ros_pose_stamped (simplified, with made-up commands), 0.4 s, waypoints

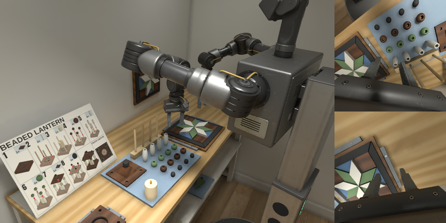R 525 -240 108, 0 0 -100, -1 -100 0, 50. L 425 131 173, 0 0 -100, 56 83 0, 50. Base. Camera -229 912 779, 59 -65 -47, -73 -68 3
right_pose: {position: {x: 0.5249, y: -0.2405, z: 0.1076}, orientation: {x: -1.000, y: 0.005, z: 0.001, w: 0.000}}
right_gripper: {position: 0.0496}
left_pose: {position: {x: 0.4254, y: 0.1307, z: 0.1726}, orientation: {x: -0.294, y: -0.956, z: 0.001, w: 0.000}}
left_gripper: {position: 0.0496}
base: {forward: 0.0000, left: 0.0000, turn_left: 0.000}

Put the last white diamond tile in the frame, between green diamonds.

finished: true
